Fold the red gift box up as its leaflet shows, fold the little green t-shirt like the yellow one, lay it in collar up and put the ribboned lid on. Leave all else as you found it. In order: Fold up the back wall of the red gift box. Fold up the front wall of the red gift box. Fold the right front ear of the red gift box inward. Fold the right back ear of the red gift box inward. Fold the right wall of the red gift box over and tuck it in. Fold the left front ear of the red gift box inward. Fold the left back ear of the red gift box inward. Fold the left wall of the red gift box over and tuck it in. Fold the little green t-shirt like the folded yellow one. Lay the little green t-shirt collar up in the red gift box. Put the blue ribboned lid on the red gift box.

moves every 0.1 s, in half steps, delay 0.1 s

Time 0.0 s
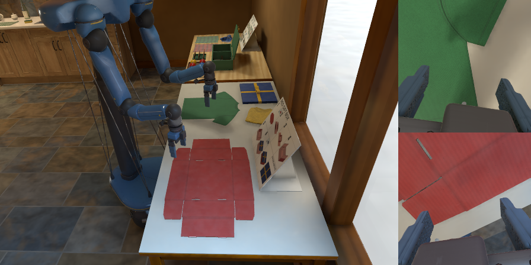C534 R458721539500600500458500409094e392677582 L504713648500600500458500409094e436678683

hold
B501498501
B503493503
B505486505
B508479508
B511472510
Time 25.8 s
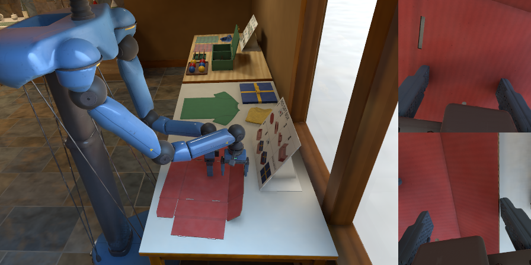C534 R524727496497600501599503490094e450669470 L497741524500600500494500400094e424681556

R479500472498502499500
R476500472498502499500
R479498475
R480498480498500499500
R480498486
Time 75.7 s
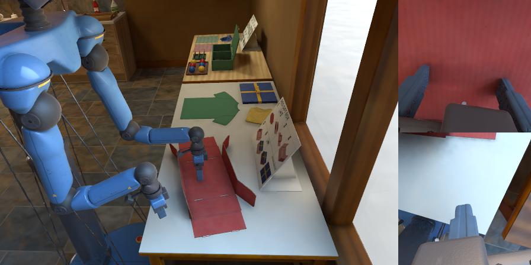C534 R448715431510599505541500409000e366682426 L483740516500600500503500400094e404680530

R472502508500522497500 L491500474500506500500
R471500510501522498500 L491500474500506500500
R471498510501522498500 L489500475500506500500
R470500511500522497500 L491500477
R468500510500522497500 L492500478500504500500
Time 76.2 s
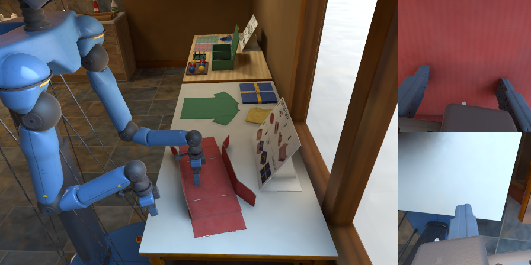C534 R440715434513599503521500402000e357680424 L481740509500600500498500400094e403680529

R468500510503522497500 L494500482500506500500
R467500511503522497500 L494500485
R467500511500522497500 L496498489
R470500511500520497500 L496498492498502499500
R481498507501512498500 L498500496
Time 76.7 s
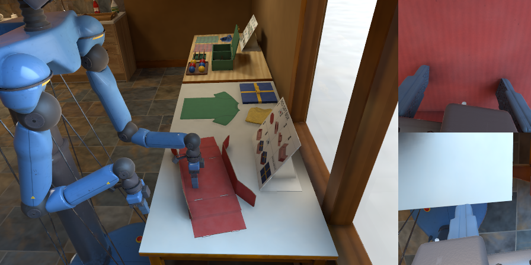C534 R431715437517599500500500400000e346676418 L479740504500600500495501400094e403680528

R493498502500504500500 L500504500
R500500500 L500506500
L500506500
hold
hold
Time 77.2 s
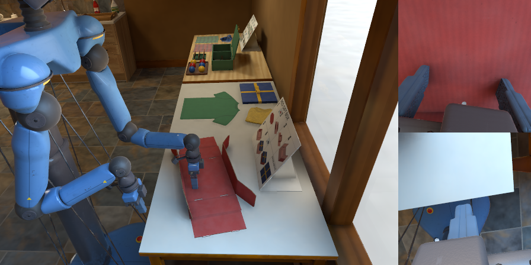C534 R429715438517598499494500400000e344675416 L479741504501600500494500400094e402681528

L499498504
L499494507
L501492511
L503492515
L503494521500498500500
L505498528502496501500
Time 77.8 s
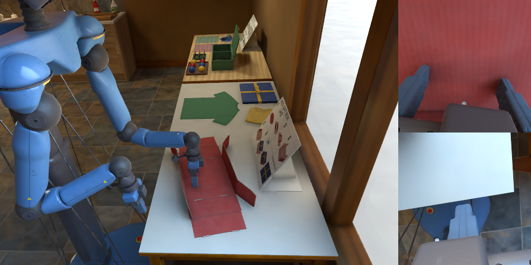C534 R429715438517598499494500400000e344675416 L479740506501600500494500400094e402681529

L512500536500492503500
L517500545499488502500
L520500554500486500500
L524500559500484500500
L527500567502480501500
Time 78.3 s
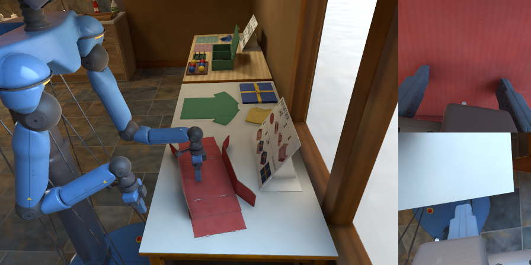C534 R429715438517598499494500400000e344675416 L483740517500600500503500400094e404680531

L527500567502480501500
L518498544500488500500
hold
hold
L498500499
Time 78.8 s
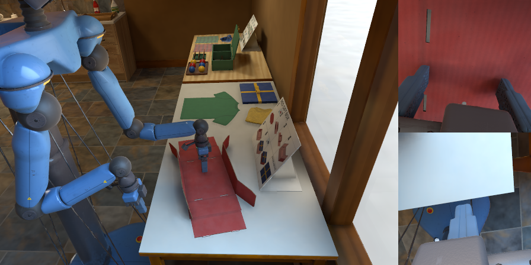C534 R429715438517598499494500400000e344675416 L488740530499600499515499401094e408679533

hold
hold
L500506500
L500510500501500498500
L501510498
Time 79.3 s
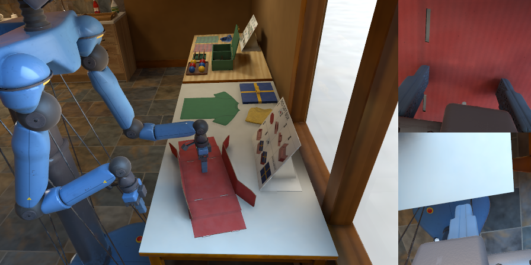C534 R429715438517598499494500400000e344675416 L488740530499600500515500401094e408679533

L498510499
L498510499
hold
hold
hold
L498510496
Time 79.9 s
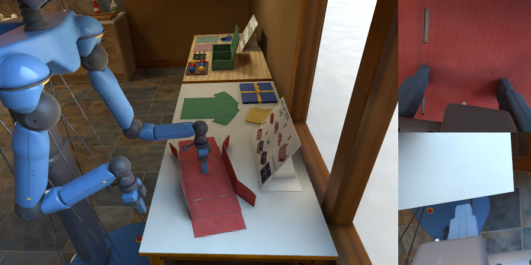C534 R429715438517598499494500400000e344675416 L488741530500600500515500401094e408679533

L495510491500502500500
L493510484500504500500
L490512478502506501500
L488512471502506501500
L484512469502508501500
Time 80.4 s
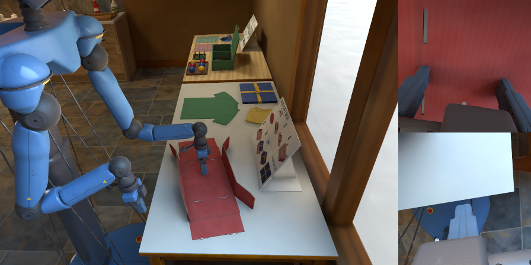C534 R429715438517598499494500400000e344675416 L487741527501600500512500401094e407680532

L484512469502508501500
L484512469502508501500
L484512469502508501500
L485512472502508501500
L486512473502508501500
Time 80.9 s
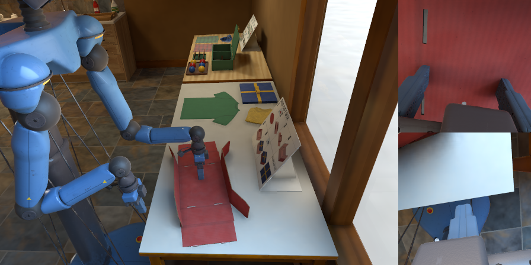C534 R429715438517598499494500400000e344675416 L484741518501600500506500400094e405680531

L486512473502508501500
L486512473502506501500
L486512473502506501500
L486512473502508501500
L486512473502508501500
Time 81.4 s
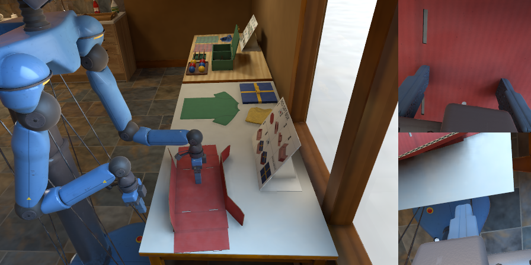C534 R429715438517598499494500400000e344675416 L482741512501600500501500400094e404680530

L488512474502508501500
L486512476
L488512480502506501500
L489512483502506501500
L492512488
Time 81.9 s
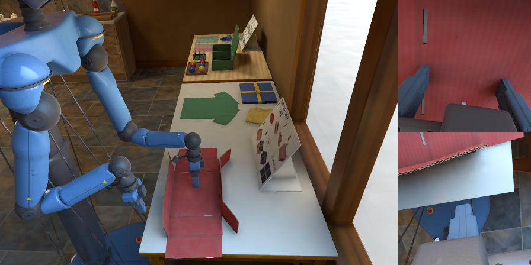C534 R429715438517598499494500400000e344675416 L479741505501600500496500400094e403680528

L494512492
L495514493502502501500
L495514496
L497516497
L497518497
hold
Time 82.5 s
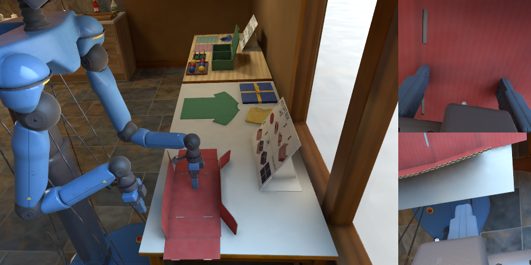C534 R429715438517598499494500400000e344675416 L479741504500600500495500400094e403680528

hold
R520518485
R537536471
R541542469500498500500
R539540472
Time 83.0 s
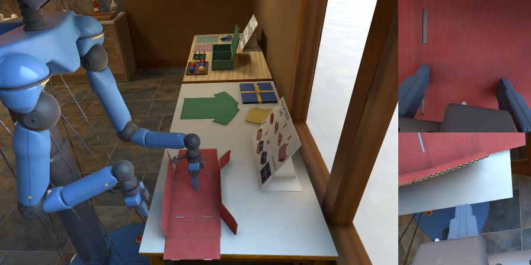C534 R433719435517598499494500400000e346676419 L479741504500600500495500400094e403680528

R534540479
R528540485
R525542489
R521542494
R518538497
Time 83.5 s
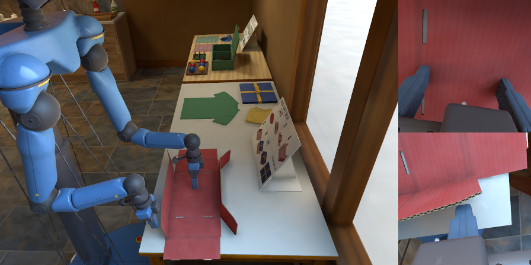C534 R441730430517598499495500400000e352678424 L479741504500600500495500400094e403680528

R520530498
R524518496
R528508498
R531502500500500503500
R534500503
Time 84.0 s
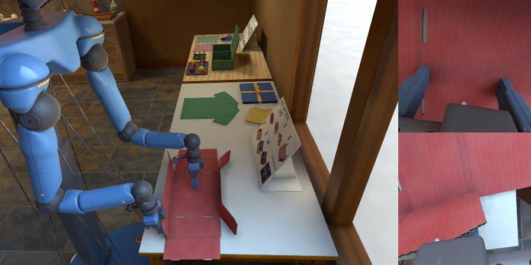C534 R447737429518598499495500400000e357680425 L479741504500600500495500400094e403680528

R537500505500500503500
R540498508500500506500
R541496513501500508500
R540494518499500510500
R538494524499500510500
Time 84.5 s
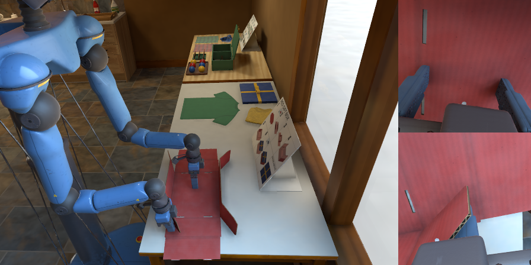C534 R456736431513599499495500400000e369682425 L479741504500600500495500400094e403680528

R537494528502500510500
R533494533502500510500
R529494537501500508500
R522496539501500508500
R516498540
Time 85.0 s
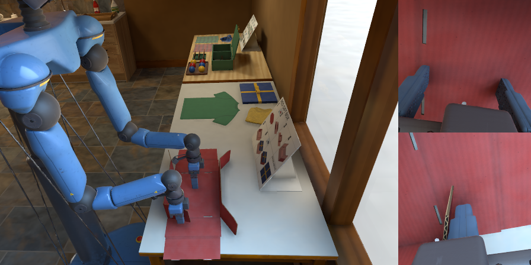C534 R465734440504600500495500400000e384682427 L479741504500600500495500400094e403680528

R512498542500500506500
R508500540
R505500538
R500500537
R497500534
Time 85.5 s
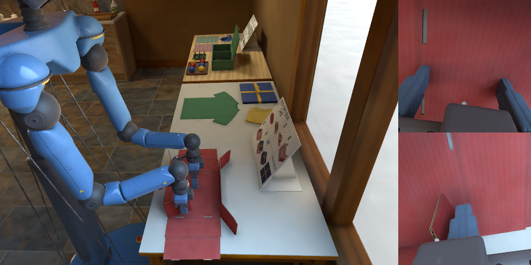C534 R467734451500600500495500400000e391681430 L479741504500600500495500400094e403680528

R494502532
R490502531
R486502530
R483502527
R482500524
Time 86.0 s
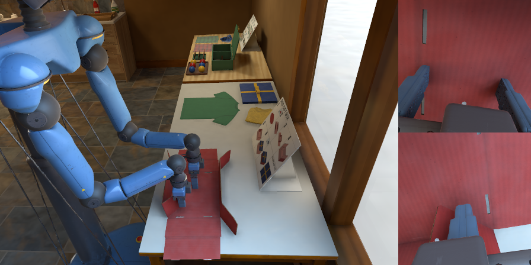C534 R464734460500600500495500400000e391681431 L479741504500600500495500400094e403680528

R488500514
hold
hold
hold
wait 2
R504502498
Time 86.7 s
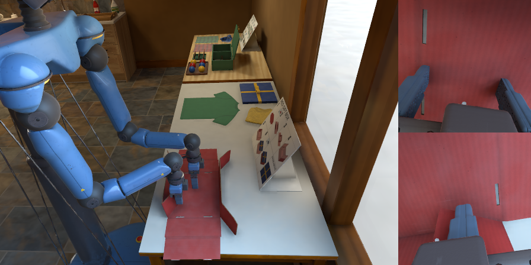C534 R462734463500600500495500400000e389682431 L479741504500600500495500400094e403680528

hold
hold
hold
R512502486
R523500472
R524498468
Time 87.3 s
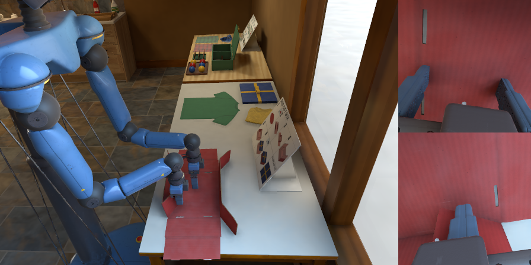C534 R463734462500600500495500400000e390682431 L479741504500600500495500400094e403680528

R520498467
R515498466
R513496466
R510492464
R505488460
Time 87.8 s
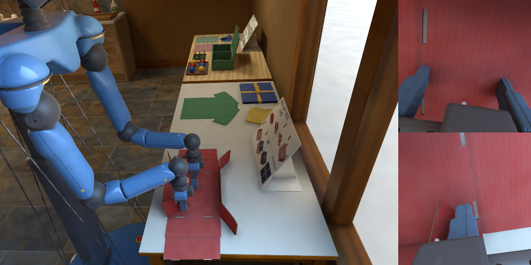C534 R467733453500600500495500400000e391681430 L479741504500600500495500400094e403680528

R497484453
R488482448
R486478449
R490474453
R505472460
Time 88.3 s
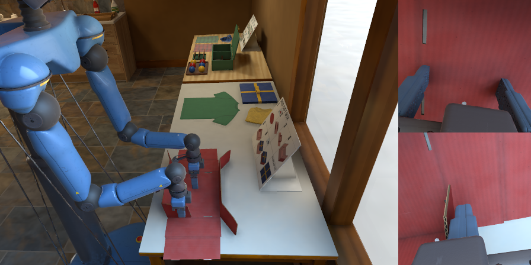C534 R465728440500600500495500400000e388682428 L479741504500600500495500400094e403680528

R524472468
R547472472
R566472474
R585470480
R592470483
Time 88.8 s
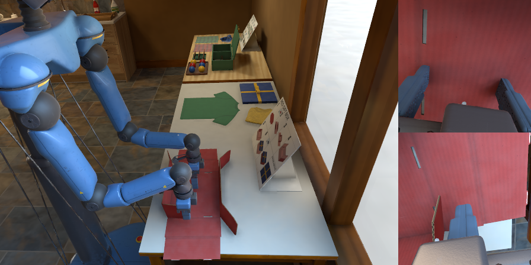C534 R474720431500600500495500400000e397681427 L479741504500600500495500400094e403680528

R560482490
R521496497
hold
hold
hold
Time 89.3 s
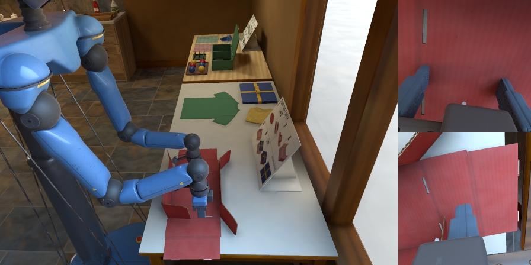C534 R486716429500600500495500400000e409677427 L479741504500600500495500400094e403680528

hold
hold
hold
R545502506
R588504511501498498500
R600502511500498497500
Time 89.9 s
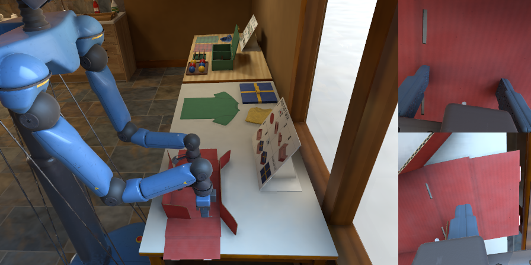C534 R492716430500600500495500400000e412676427 L479741504501600500495500400094e403680528

R593502510
R584502508500500497500
R574502505
R564502504
R553502505501498498500
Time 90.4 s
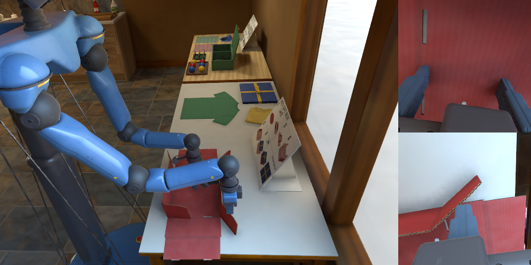C534 R515716433502600500496500400000e433664429 L479741504500600500495500400094e403680528

R537504502
R523506501500500497500
R511514499
R506526500500500500500
R501544498
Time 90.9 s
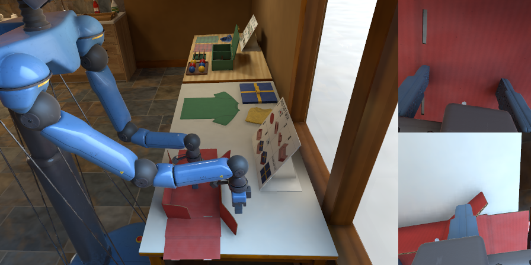C534 R522718434503600500497500400000e441658429 L479741504500600500495500400094e403680528

R500556497500500503500
R498562496
R498558496500500503500
R498548496
R495536493500500503500
